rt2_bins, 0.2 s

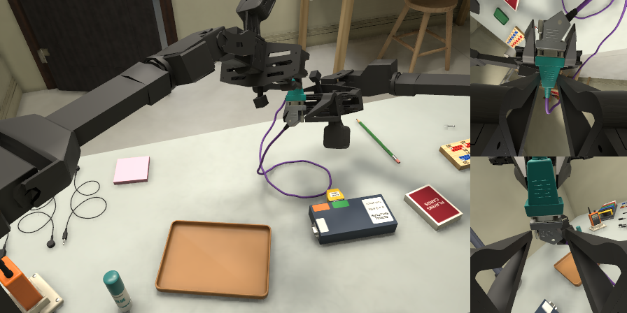R 355 53 212, -62 77 17, 68 63 -38, 43. L 382 56 271, 32 -70 -64, 67 65 -37, 20. Camera -162 262 650, 71 -13 -69, -22 -97 -5

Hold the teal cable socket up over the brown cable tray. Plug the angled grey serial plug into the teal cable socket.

0 131 126 128 128 128 126 37 128 128 128 128 128 128 215
